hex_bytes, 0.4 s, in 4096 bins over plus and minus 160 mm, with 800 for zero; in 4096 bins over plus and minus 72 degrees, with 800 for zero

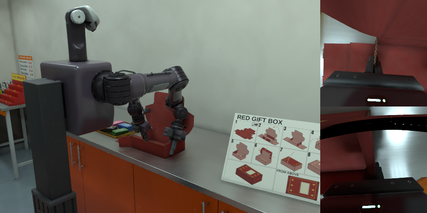R 38 596 1455, -28 91 -32, 75 0 -66, 9. L -96 599 1667, 25 94 25, 72 0 -69, 3. Base. Camera 620, -1 24 97, 100 2 0

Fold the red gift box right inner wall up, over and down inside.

800800800800800800EF0800800800800800800F60800800800
